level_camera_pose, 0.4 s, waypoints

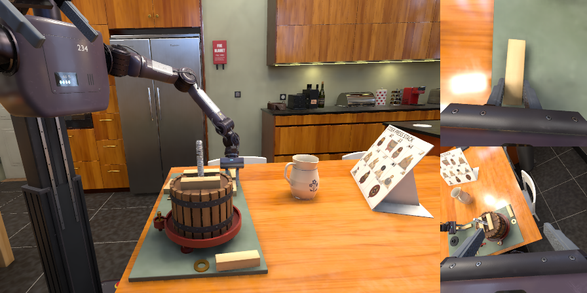R -256 -88 433, 62 78 4, -21 21 -95, 110. L 43 447 1018, -1 88 -48, -100 0 3, 32. Base. Camera 1265, -1 25 97, 100 3 0
R436478358562578504479521405110 L511612505499588452400500503032 B500500500

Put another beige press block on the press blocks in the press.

L511609505499588452400500503000
